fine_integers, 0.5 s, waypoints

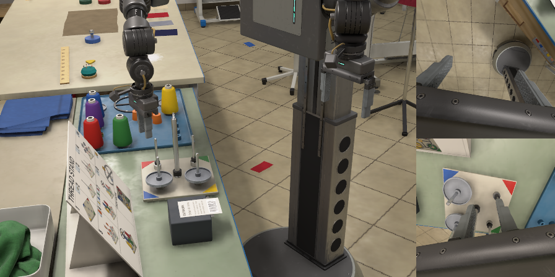R 564 -121 175, 1 0 -100, -12 -99 0, 36. L 367 478 412, 0 0 -100, 0 -100 0, 110. Base. Camera 1359 1268 984, -53 -71 -47, -79 61 -3
56368,-12092,17511,31358,-1865,136,3591,36726,47762,41167,31404,0,-12,11000,0,0,0

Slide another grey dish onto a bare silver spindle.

52073,-31381,19163,30638,-7061,-12,3591,36682,47783,41170,31412,-1,-1,11000,-4,-1,-2
